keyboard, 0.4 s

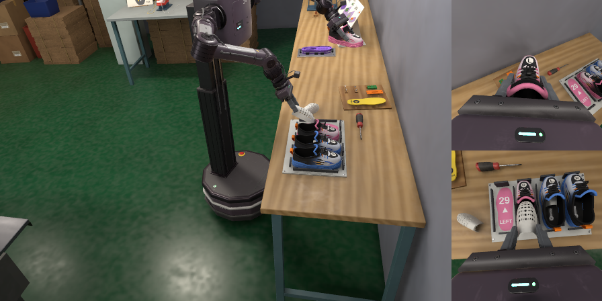R 222 878 1444, 47 88 -11, -23 0 -97, 39. L 555 722 1822, 53 64 -55, -71 0 -70, 53. Base. Camera 1061, -7 60 80, 99 12 0

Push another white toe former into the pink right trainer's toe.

R> d20 f39 s5 x3 L> x12
